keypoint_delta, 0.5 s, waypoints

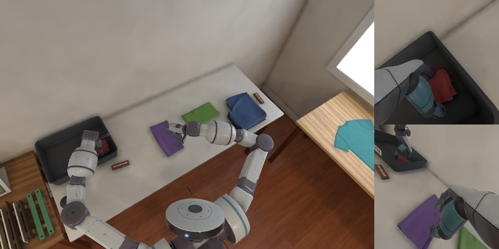R 27 1390 799, -4 100 3, -75 -5 66, 52, tips 21 22 153, 30 94 155, 6 95 154. L -481 1502 741, 15 96 -24, 53 -28 -80, 74, tips 21 -11 153, 30 -108 154, 6 -104 155. Base. Camera 1546, 7 84 54, 100 -8 0

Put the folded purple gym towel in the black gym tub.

R500500500503500497497500503t500500500i500500500m500500500 L501447500491507510494497504t500500500i500504500m500500500 B500500500
